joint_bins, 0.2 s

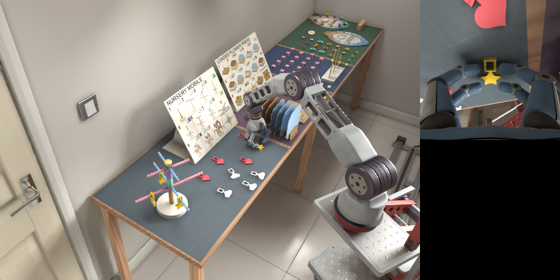R joints 87 63 72 -2 59 85, 291 -630 794, -4 24 -97, -99 -15 0, 29, tips 18 -22 130, 18 22 131, -18 23 131, -18 -23 130. Torso joints 441. Base. Camera 1164 559 2047, -34 -68 -64, -89 45 0

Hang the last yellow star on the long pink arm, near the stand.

128 129 129 128 126 128 58 128 128 128 128 128 128 128 128 128 128 128 128 128 128 128 128
